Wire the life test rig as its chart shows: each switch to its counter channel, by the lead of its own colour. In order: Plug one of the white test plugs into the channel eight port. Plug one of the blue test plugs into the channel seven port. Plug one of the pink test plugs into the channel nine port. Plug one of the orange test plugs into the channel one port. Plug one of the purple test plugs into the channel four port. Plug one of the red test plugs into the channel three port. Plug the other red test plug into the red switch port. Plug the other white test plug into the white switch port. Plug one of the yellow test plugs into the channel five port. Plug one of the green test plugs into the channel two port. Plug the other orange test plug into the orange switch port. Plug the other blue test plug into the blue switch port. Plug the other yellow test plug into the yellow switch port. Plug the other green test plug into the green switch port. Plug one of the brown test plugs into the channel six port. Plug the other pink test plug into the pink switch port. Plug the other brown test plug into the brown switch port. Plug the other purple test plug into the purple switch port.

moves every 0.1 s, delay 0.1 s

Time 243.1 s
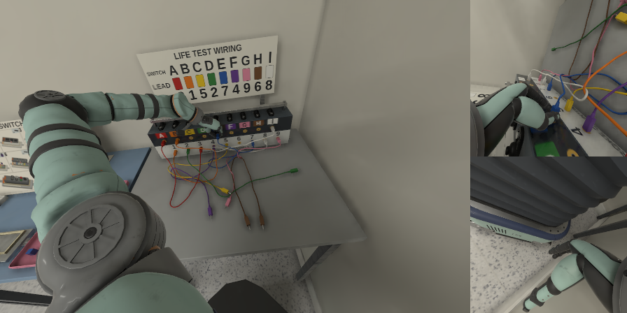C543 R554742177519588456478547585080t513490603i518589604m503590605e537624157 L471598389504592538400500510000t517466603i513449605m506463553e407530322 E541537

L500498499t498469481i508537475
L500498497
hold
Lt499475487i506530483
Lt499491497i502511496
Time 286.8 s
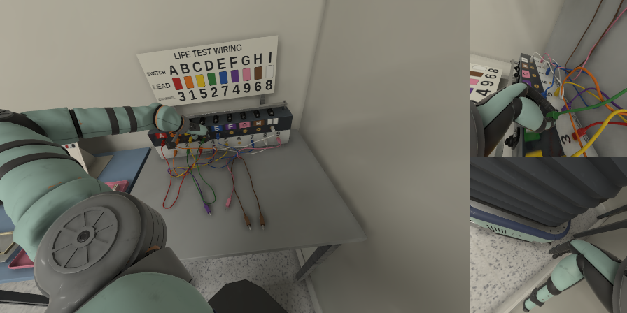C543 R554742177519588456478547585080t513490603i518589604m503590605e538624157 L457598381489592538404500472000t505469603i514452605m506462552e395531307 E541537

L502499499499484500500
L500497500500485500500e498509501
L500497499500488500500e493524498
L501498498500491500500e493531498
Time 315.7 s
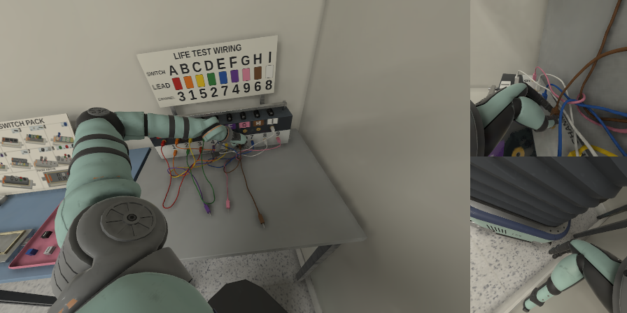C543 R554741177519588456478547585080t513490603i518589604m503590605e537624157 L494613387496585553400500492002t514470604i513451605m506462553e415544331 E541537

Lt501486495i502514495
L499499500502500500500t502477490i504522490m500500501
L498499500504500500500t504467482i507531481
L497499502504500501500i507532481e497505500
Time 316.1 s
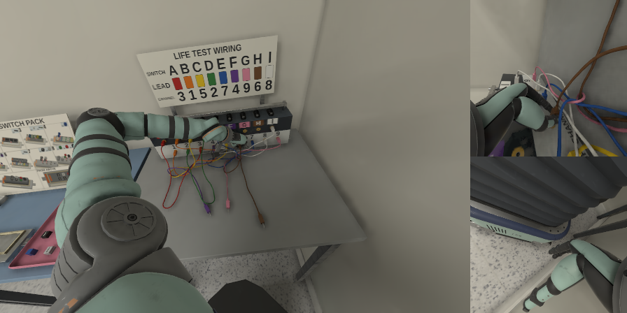C543 R554742177519588456478547585080t513490603i518589604m503590605e537624157 L494613387495584554400500492000t514470604i513451605m506462553e414545331 E541537

L497499505i507532480e499507499
L497500508m500500499
L497500509
L496499510
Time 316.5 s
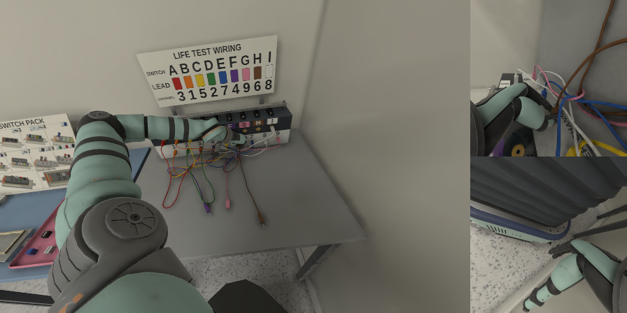C543 R554741177518588456478547585080t513490603i518589604m503590605e537624157 L493613389495583556400499492000t514469604i514451605m506462553e414546331 E541537

L496500512
L496501512
hold
L497500506
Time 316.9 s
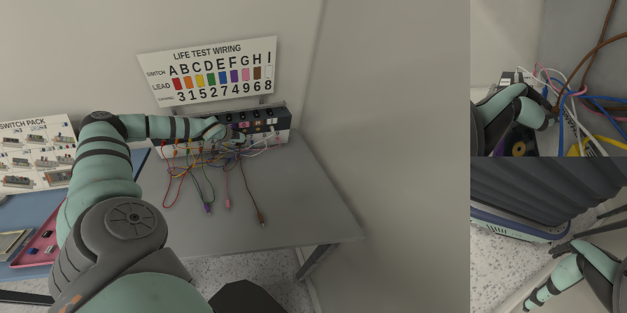C543 R554742178518588456478547585080t513490603i518589604m503590605e537624158 L493613391495583556400499493000t516468604i514451605m506462552e414547332 E541537

L499499503e500504500
L500499502e498505499
hold
hold
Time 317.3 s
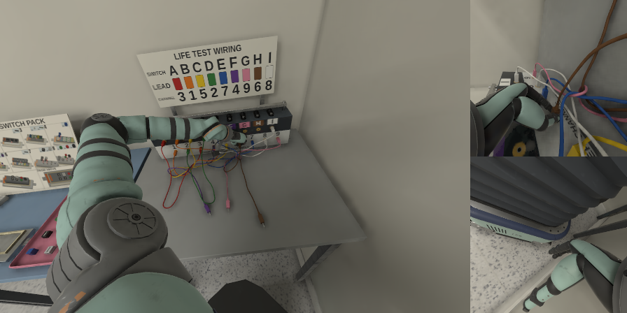C543 R554742177519588456478547585080t513490603i518589604m503590605e537624158 L494613390495583556400499492000t516469604i514451605m506462552e414548332 E541537

L499499502
L499499500
L499498498
L500498498500500500500
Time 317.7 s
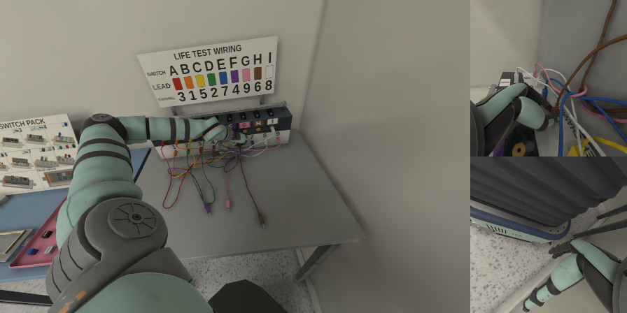C543 R554742177518588456478547585080t513490603i518589604m503590605e537624157 L494613390495582556400499492000t515469604i514451605m506462552e414548331 E541537

Lt503475488i505526487e498504499
Lt501491497i502509497
Lt500501500i500499500
Li500499500
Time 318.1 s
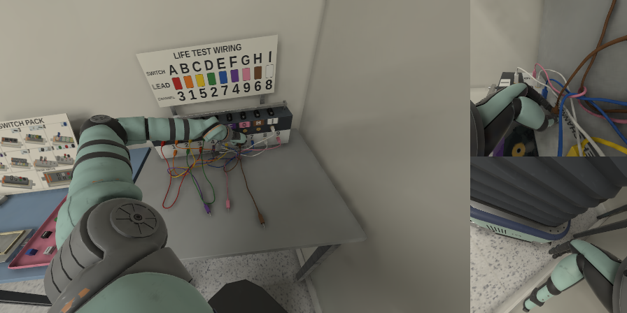C543 R554741177519588456478547585080t513490603i518589604m503590605e537624157 L494613389495583556400499492001t514470604i514450606m506462552e414549331 E541537

Lt500501500i499499500
Lt501502500i500499500
Lt500506500i500495500m500500501
Lt499508500i499493499m500500502
Lt498505500i499496499m500501506
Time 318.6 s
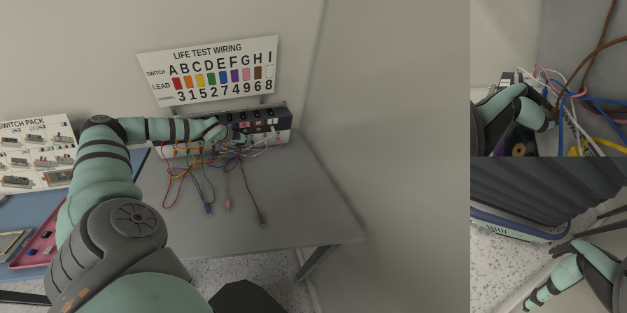C543 R554741177519588456478547585080t513490603i518589604m503590605e537624157 L494613389495583556400499492006t515473604i513447606m506462553e414549331 E541537

Lm500500505
L500496498m500500505
L500487497m500500502
L500475494m500500502
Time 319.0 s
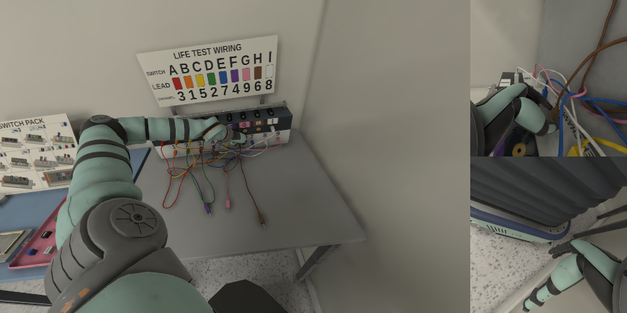C543 R554741177519588456478547585080t513490603i518589604m503590605e537624157 L494613389495583556400499492013t513478604i513443605m506463558e413549331 E541537

L500463489500501500500m500500502
L500458485499504500500
L499469484499510500500
L497485485499515501500m500500501
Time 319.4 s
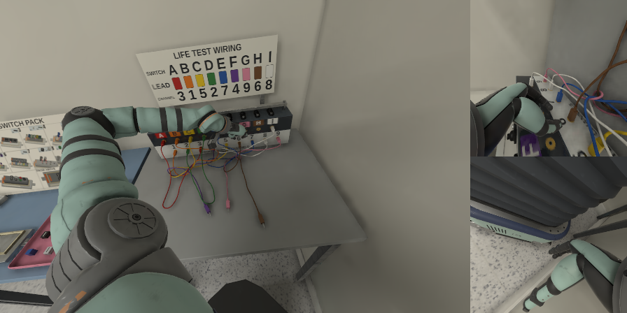C543 R554741177519588456478547585080t513490603i518589604m503590605e537624157 L494599385496583556400499495013t513478604i513443605m506463561e411541328 E541537

L496495486499517500500
L496499487498517500500m499500501
L496500488498517500500
L497499488499518500500m500500501
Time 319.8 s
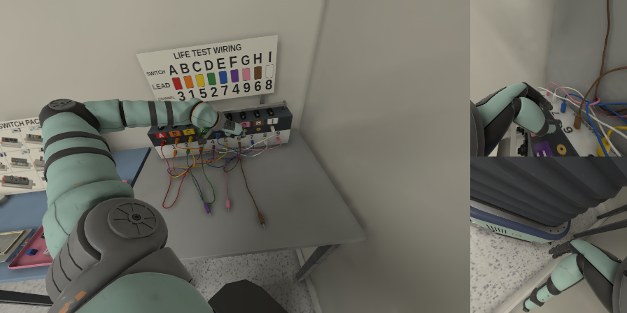C543 R554741177519588456478547585080t513490603i518589604m503590605e537624157 L493595379509583554402499518013t513478604i513443605m506463561e408536324 E541537

L497499488499518500500
L497498487499518500500
L497498487499518501500
L496498488499518501500
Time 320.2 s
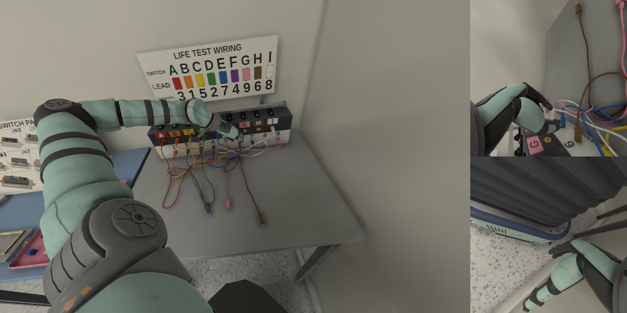C543 R554741177519588456478547585080t513490603i518589604m503590605e537624157 L492596374523584549410499544013t513478604i513443605m506463562e407535323 E541537

L496499488499518500500
L497498488499518500500
L497498487499518501500
L497499487499517501500
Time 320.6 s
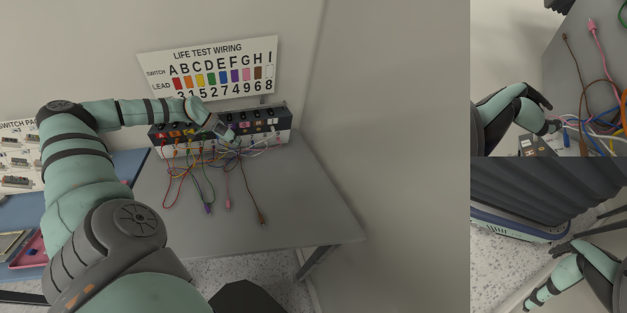C543 R554741177519588456478547585080t513490603i518589604m503590605e537624157 L490596369535585539425499567013t513478604i513443605m506463562e407536324 E541537

L497499488499517501500
L497498488499517501500
L497498488500517501500
L498498488500518502500
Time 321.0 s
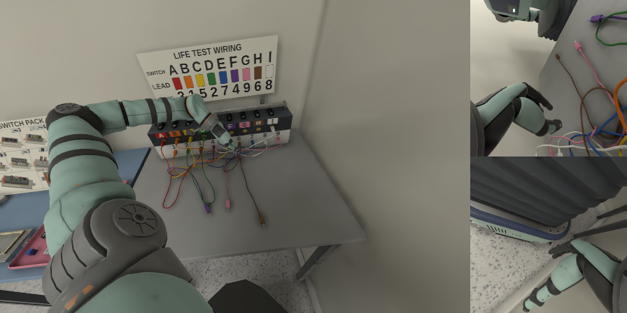C543 R554741177519588456478547585080t513490603i518589604m503590605e537624157 L489596364543586528445500584013t513478604i513443605m506463562e408539325 E541537

L498498488499518502500
L497498488499517501500
L497498488500517501500
L498498488500517501500
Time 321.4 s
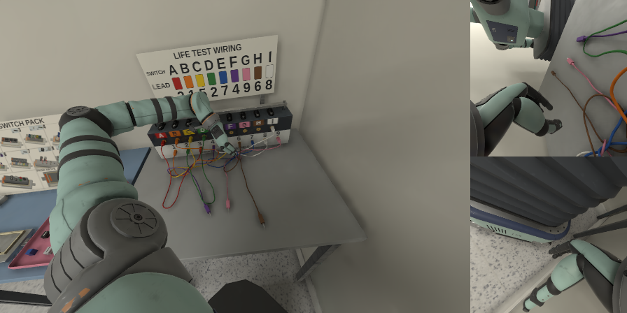C543 R554741177519588456478547585080t513490603i518589604m503590605e537624157 L488596358547587515470500595013t513478604i513443605m506463562e411542328 E541537

L498498487500518502500
L498499487500518502500
L498499488500517501500
L498498488499517501500
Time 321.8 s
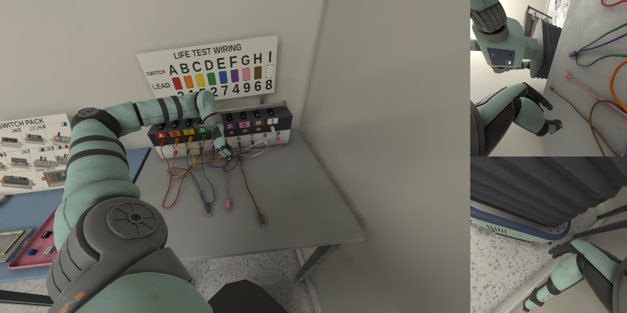C543 R554741177519588456478547585080t513490603i518589604m503590605e537624157 L487596353548588503496499600013t513478604i513443605m506463562e413544330 E541537

L498498488500518502500
L498498488500518502500
L498498487500517501500
L499499487500517501500
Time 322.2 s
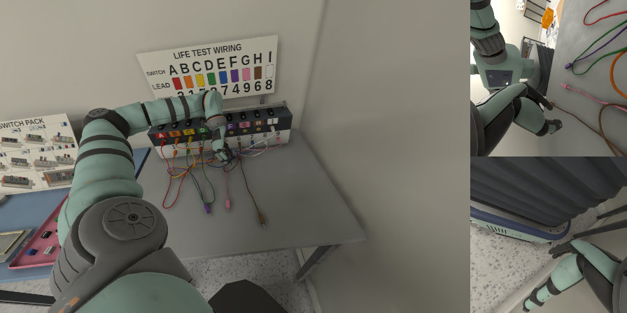C543 R554741177519588456478547585080t513490603i518589604m503590605e537624157 L486596348545589490523499597013t513478604i513443605m506463562e417546333 E541537

L499498487500518501500
L498498488501518502500
L498499488501517502500
L498499487500517501500
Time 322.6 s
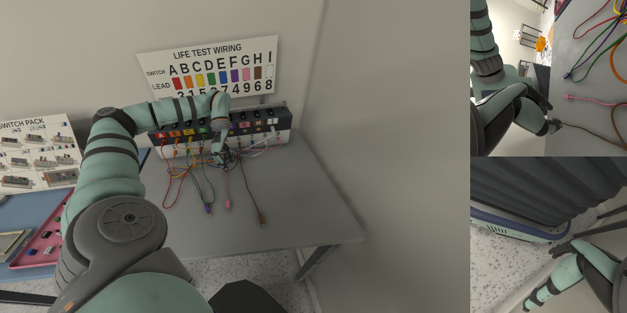C543 R554741177519588456478547585080t513490603i518589604m503590605e537624157 L485596343540589479548499588013t513478604i513443605m506463562e420546335 E541537

L498499487500517501500
L499500487501518501500
L499501487501518501500
L499502488501517501500
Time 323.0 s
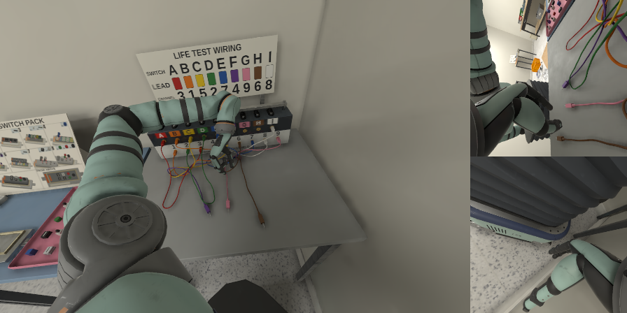C543 R554741177519588456478547585080t513490603i518589604m503590605e537624157 L484596337531590470570500572013t513478604i513443605m506463562e424546336 E541537

L499502488501517501500
L498503487501517501500
L498506487501517501500
L498508487501518500500
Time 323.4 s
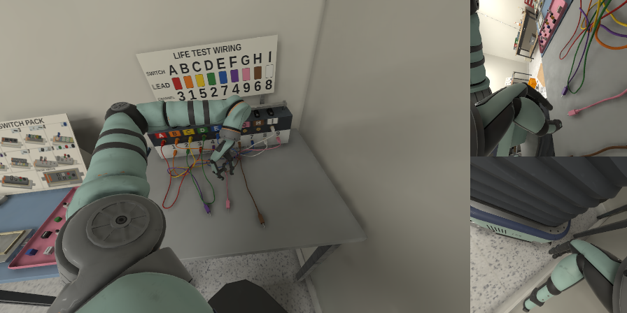C543 R554741177519588456478547585080t513490603i518589604m503590605e537624157 L483598332521591464586500551013t513478604i513443605m506463562e427545338 E541537

L499510487501518500500
L499514487501517500500
L498518487501517501500
L498519488501516501500
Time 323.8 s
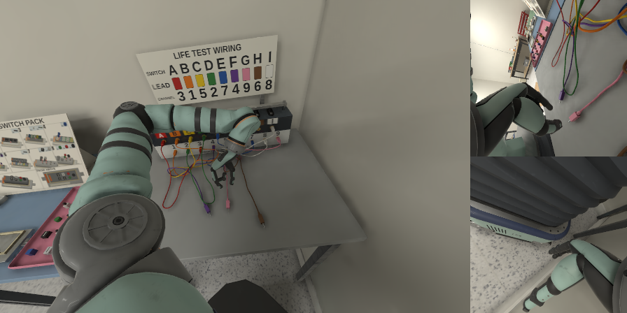C543 R554741177519588456478547585080t513490603i518589604m503590605e537624157 L482604327511591461596500526013t513478604i513443605m506463562e431547339 E541537

L499517490501512500500
L499515494501508500500
L499510497
L499505498
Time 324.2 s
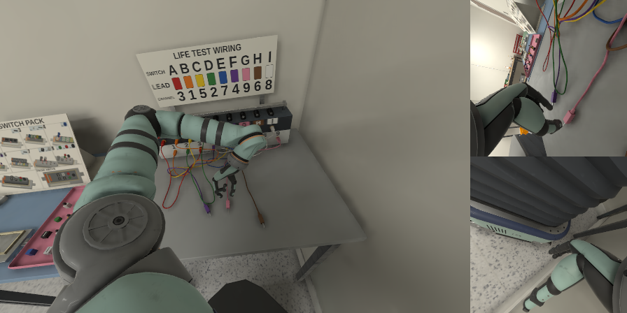C543 R554741177519588456478547585080t513490603i518589604m503590605e537624157 L481612323503592461600500507013t513478604i513443605m506463562e435550341 E541537

hold
L500499499
hold
hold
L500499499
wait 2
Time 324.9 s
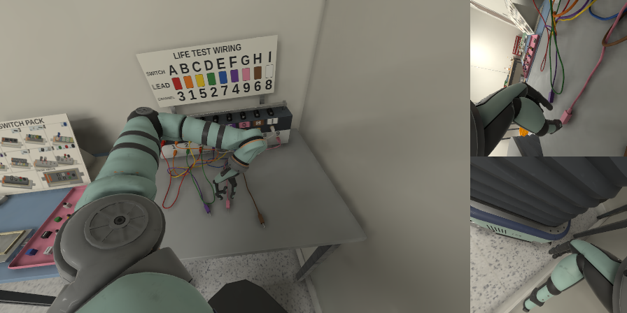C543 R554741177519588456478547585080t513490603i518589604m503590605e537624157 L481614323502592461600500507013t513478604i513443605m506463562e435551341 E541537

hold
L500507498
L500515497500500499500
L500515497
L500511498
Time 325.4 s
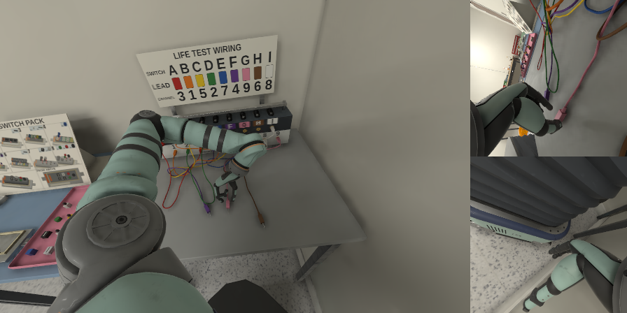C543 R554741177519588456478547585080t513490603i518589604m503590605e537624157 L481618322503592461600500507013t513478604i513443605m506463562e436553341 E541537

L500507498
L499503498
L499500499
hold
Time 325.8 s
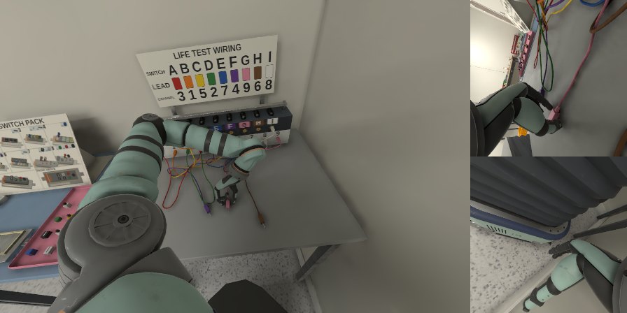C543 R554741177519588456478547585080t513490603i518589604m503590605e537624157 L481621322503592461600500507013t513478604i513443605m506463562e436556341 E541537

Lt500498500
Lt500495500i500503500
hold
Lt500496500
Lt500496500i500503500
Lt500496500i500503500
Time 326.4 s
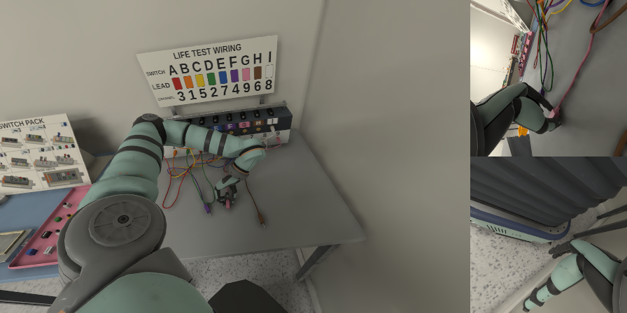C543 R554741177519588456478547585080t513490603i518589604m503590605e537624157 L481621322503592461600499507007t513474604i513445605m506463562e436556341 E541537

Lt500496500i500503500
Lt500496500i500503500
Lt500501500i500501500
L500499499t501497499i501503499
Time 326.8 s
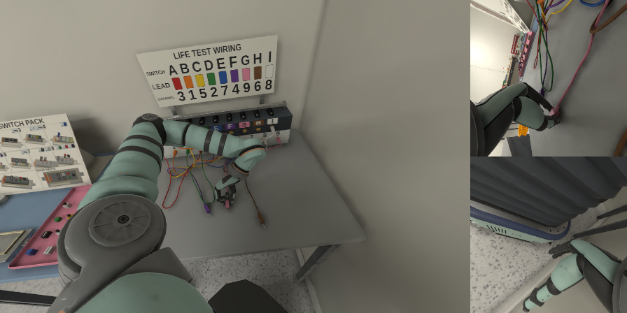C543 R554741177519588456478547585080t513490603i518589604m503590605e537624157 L481621322503592461600499507002t513470605i513448605m506463562e436556341 E541537

Lt501492497i501507498m500500497
Lt501489496i501509497
hold
Li502509497m500500497
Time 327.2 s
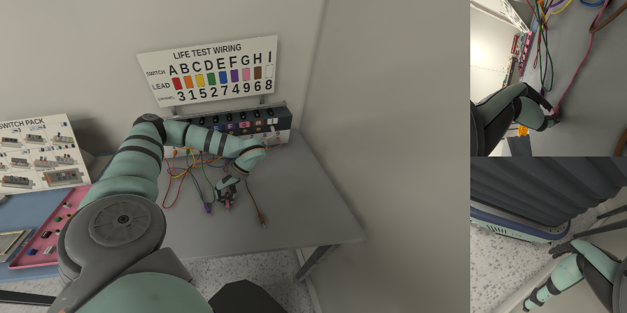C543 R554741177519588456478547585080t513490603i518589604m503590605e537624157 L481622322503592461600499507000t513469604i513449605m506463560e436556341 E541537

Lt501491497
Lm500500497
Li501509497m500500497
L500498499t501489496i501511496
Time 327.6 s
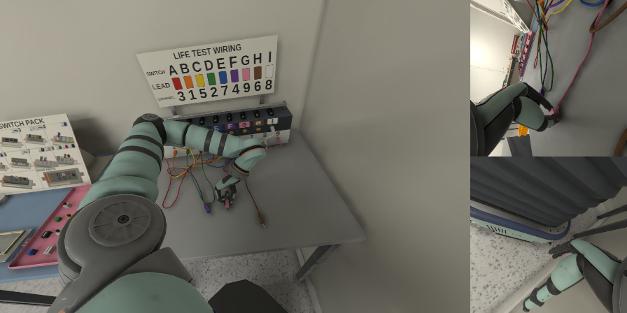C543 R554741177519588456478547585080t513490603i518589604m503590605e537624157 L481621322503592461600499507000t513469604i514449605m506463557e436556341 E541537

L500493499t501488496i501513496m500500498
L500486499t501487495m500500498
L500478501500498500500
L500472503500494500500t502487495i502513495m500499498
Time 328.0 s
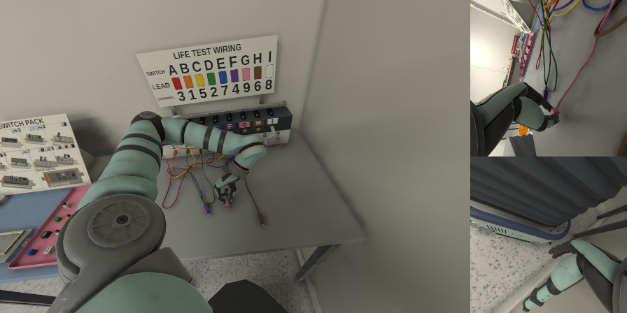C543 R554741177519588456478547585080t513490603i518589604m503590605e537624157 L481618322503592461600499507000t513469604i513449605m506463554e436554341 E541537

L502473506500489500500
L502478509500485500500
L503482510500483500500
L503484510500482500500
